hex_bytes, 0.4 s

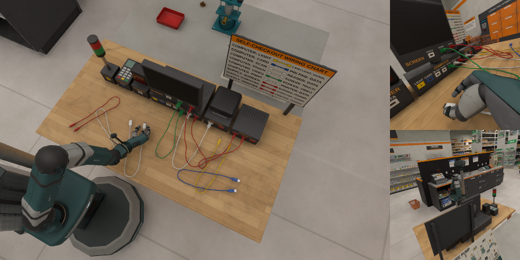R -279 1210 461, 2 48 88, 100 0 -2, 15, tips 15 25 125, 15 68 125, 6 43 74. Base. Camera 2088, 0 94 35, 100 0 0

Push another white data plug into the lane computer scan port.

7587FC88980A7FE7FAD65800800800800800800800800800800800800
